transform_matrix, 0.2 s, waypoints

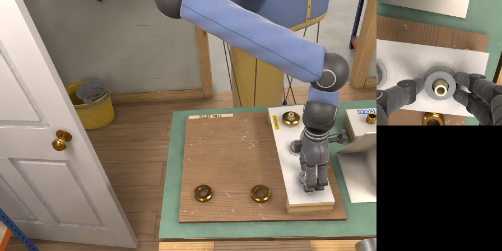R 833 -418 980, -1 0 -100, 94 -34 -1, 44, tips 0 -34 177, 15 32 178, -15 33 178. Base. Camera 1328 -890 1880, -68 19 -71, 39 91 -13
matrix: 0.341 0.940 -0.007 0.833 0.940 -0.341 0.002 -0.418 -0.001 -0.007 -1.000 0.980; gripper: 0.044; thumb: 0.000 -0.034 0.177; index: 0.015 0.032 0.178; middle: -0.015 0.033 0.178
base: 0.000 0.000 0.000

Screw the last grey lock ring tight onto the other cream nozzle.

matrix: -0.330 0.944 -0.008 0.832 0.944 0.330 -0.003 -0.420 0.000 -0.009 -1.000 0.980; gripper: 0.054; thumb: 0.000 -0.039 0.177; index: 0.015 0.038 0.178; middle: -0.015 0.038 0.178
